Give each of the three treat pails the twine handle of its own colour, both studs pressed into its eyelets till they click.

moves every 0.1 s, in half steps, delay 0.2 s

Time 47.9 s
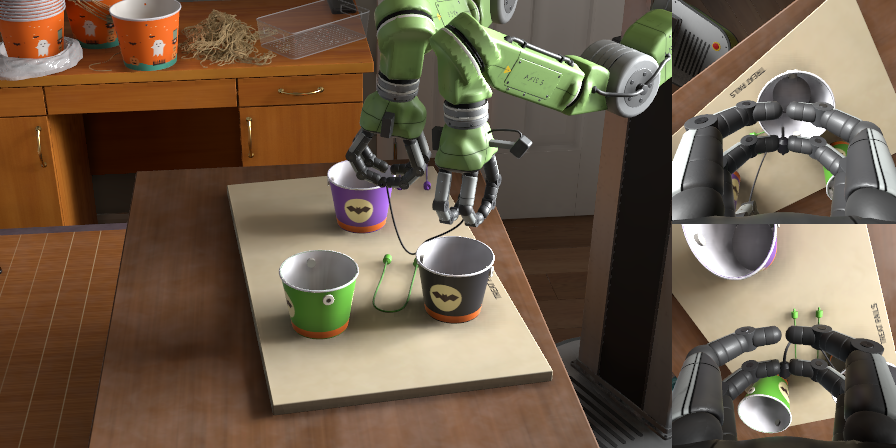C529 R517688629488599510598513486003t518491631i518510630m482511631r482489631e560636692 L547689599506600496453499412003t519509630i518491630m482489630r482511631e606653641

R507508501500434504500r500521486 L545508516501492497500m500525483
R508508498500434504500 L545506514499494498500
R510506497500434504500 L545506514499494498500
R512506497497434504500r500522486 L546504513501494497500
R513508494497434504500 L546506509501494497500
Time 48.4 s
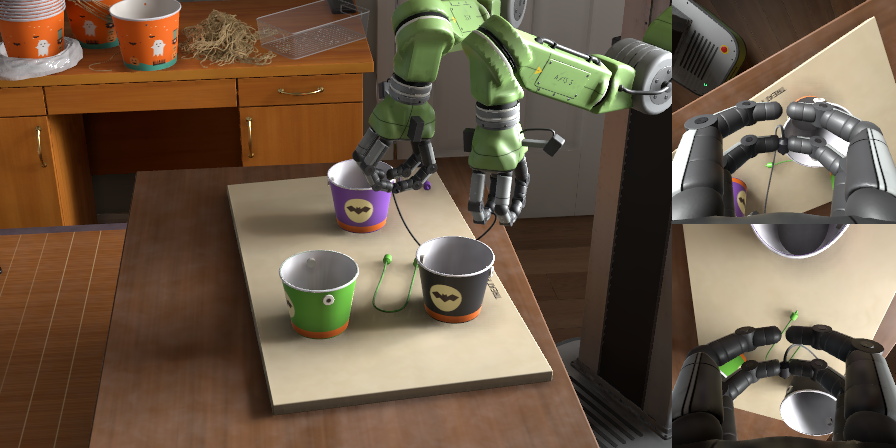C529 R518691628482598502590516541003t518491631i518510630m482511631r482489631e564640696 L558691603507600496459499409003t519509630i518491631m482489630r482511631e614654646

R513510489497436504500m500479485 L543508506499494498500
R509518473496440502500m500478485e502496504 L534516492499496498500
R502532453496446502500 L519532471499496498500
R492542437498462501500 L499542452
R484546430498482501500 L480546441
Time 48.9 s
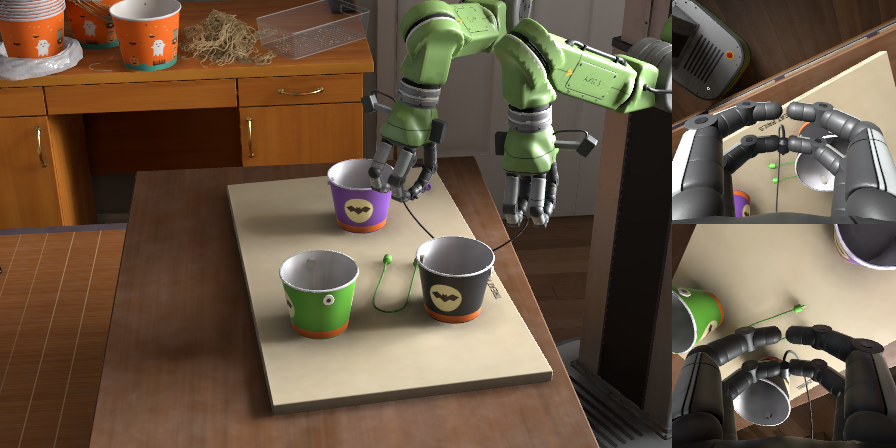C529 R521694624482598488550519584003t518491631i518509630m482511631r482489631e566642700 L569694604508600496463499407003t519509630i518491631m482489630r482511631e622656650

R482538431 L470538439500500500500
R486528444 L472526451r500474482
R492514464 L483512468
R498502487m500478485r500523485 L495502489
hold
